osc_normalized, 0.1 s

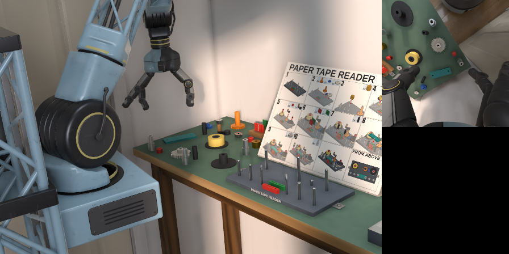R 479 475 168, 0 1 -100, -86 51 1, 118, tips 0 -74 176, 30 125 157, 0 67 178, -30 125 157. Base. Camera -196 -1006 621, 43 85 -32, 87 -48 -9

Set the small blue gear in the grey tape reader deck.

[0.040, 0.021, -0.019, 0.013, -0.003, 0.008, -0.35, 0.000, 0.015, -0.001, 0.000, 0.000, 0.000, 0.000, -0.022, -0.002, 0.000, 0.000, 0.000, 0.000, 0.000, 0.000]
